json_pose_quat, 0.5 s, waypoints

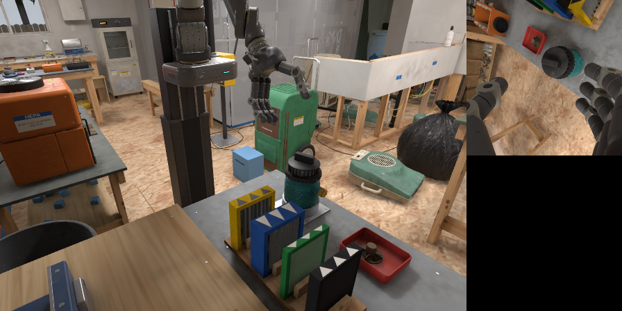R 630 -31 311, 65 -4 -76, -73 -31 -61, 108, tips 0 -67 176, 30 65 178, 0 65 178, -30 64 178. Camera 1155 -592 536, -73 52 -45, 59 80 -4
{"arm": {"position": [0.630, -0.031, 0.311], "rotation": [0.191, -0.754, 0.556, -0.293], "gripper": 0.108, "thumb": [0.000, -0.067, 0.176], "index": [0.030, 0.065, 0.178], "middle": [0.000, 0.065, 0.178], "ring": [-0.030, 0.064, 0.178]}}

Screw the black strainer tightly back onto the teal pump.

{"arm": {"position": [0.615, -0.030, 0.316], "rotation": [0.199, -0.762, 0.522, -0.327], "index": [0.030, 0.066, 0.178]}}
